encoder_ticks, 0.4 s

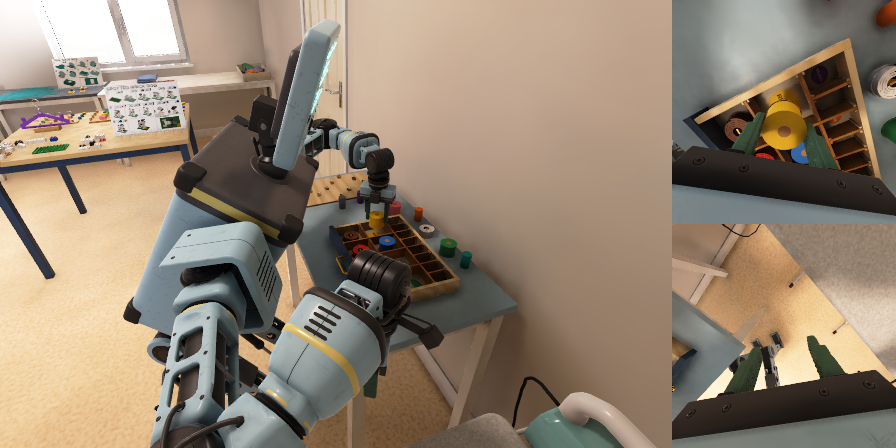R joints -47 102 99 133 105 -102 67, 359 -337 181, 0 0 -100, -18 -98 0, 63. L joints 125 74 -94 130 90 -89 128, 393 325 83, 0 0 -100, 95 -31 0, 53. Torso joints 329. Base. Camera 329 -705 720, -6 84 -54, 100 6 -2
1517,3208,3169,3565,3242,883,2813,63,3473,2889,982,3533,3071,1036,3507,53,329,0,0,2048

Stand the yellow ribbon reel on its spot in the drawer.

1517,3208,3169,3565,3242,883,2813,63,3447,2889,971,3531,3041,1059,3506,49,329,0,0,2048
